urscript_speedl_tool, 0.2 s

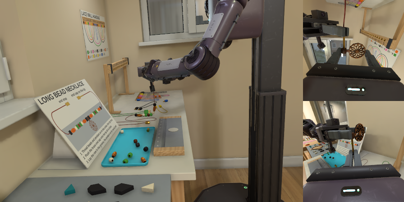R -5 201 1322, -77 -1 -64, -64 1 77, 4. L -37 144 1312, -10 1 100, -100 0 -10, 72. Base. Camera 417, -2 24 97, 100 8 0

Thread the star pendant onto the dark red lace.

speedl(in_tool([0.000, 0.000, 0.000, 0.00, 0.00, 0.00]), a=5) # right
rq_move(255) # right
speedl(in_tool([0.025, 0.000, 0.000, 0.00, 0.00, 0.00]), a=5) # left
rq_move(102) # left
set_base([0.000, 0.000, 0.00])
